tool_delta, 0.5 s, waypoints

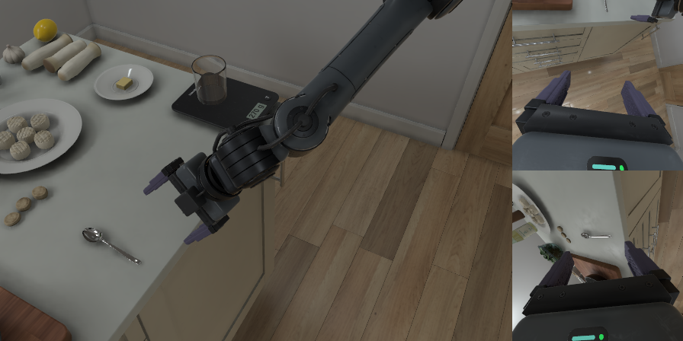R -149 618 481, -62 77 16, 61 60 -52, 94. L -72 526 122, -18 79 59, 79 -24 56, 94. Base. Camera 1650, -2 73 68, 100 2 0

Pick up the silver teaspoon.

R468497536510518389500 L500500500
